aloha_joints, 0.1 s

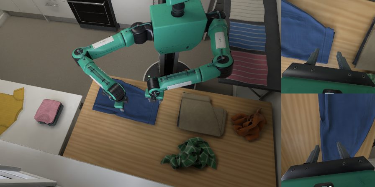R joints 89 74 -82 113 92 -96 -39, 498 -416 927, -1 0 -100, -98 21 1, 56. L joints 101 -11 -100 80 102 -80 70, 485 -209 898, 1 1 -100, 33 94 1, 57. Torso joints 538. Base. Camera 949 -250 1984, -44 -4 -90, 10 99 -9
[1.764, -0.186, -1.751, 1.403, 1.785, -1.399, 1.213, 0.51, 1.545, 1.297, -1.429, 1.977, 1.613, -1.683, -0.673, 0.51, 0.538, 0.000, 0.000, 0.000]

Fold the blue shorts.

[1.761, -0.182, -1.753, 1.421, 1.781, -1.394, 1.228, 0.51, 1.536, 1.250, -1.424, 1.961, 1.598, -1.681, -0.808, 0.51, 0.538, 0.000, 0.000, 0.000]
